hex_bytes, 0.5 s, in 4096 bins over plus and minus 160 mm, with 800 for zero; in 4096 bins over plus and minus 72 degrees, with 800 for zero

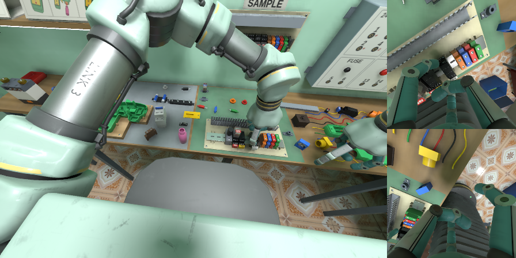R 432 391 177, 0 100 0, -13 0 -99, 78, tips 0 26 105, 50 29 147, -50 29 147. L 233 410 267, 21 98 -2, 97 -22 -12, 50, tips 0 -27 103, 32 -18 149, -31 -18 149. Base. Head 7 55. Camera 471, 0 82 58, 100 0 0

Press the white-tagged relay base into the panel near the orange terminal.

800800800800800800727800802821800800800800800800800800800800800800D6C8007FA8197698577E788284D7E9800800800800800
